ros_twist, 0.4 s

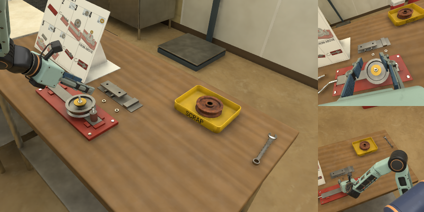R 484 270 113, 73 1 -68, 1 -100 -1, 62. Base. Camera 129 -385 619, 58 51 -63, 69 -72 6

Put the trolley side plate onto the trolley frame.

twist: {linear: {x: 0.220, y: 0.031, z: 0.004}, angular: {x: 0.00, y: -0.01, z: 0.00}}
gripper: {position: 0.129}
cmd_vel: {linear: {x: 0.000, y: 0.000}, angular: {z: 0.000}}
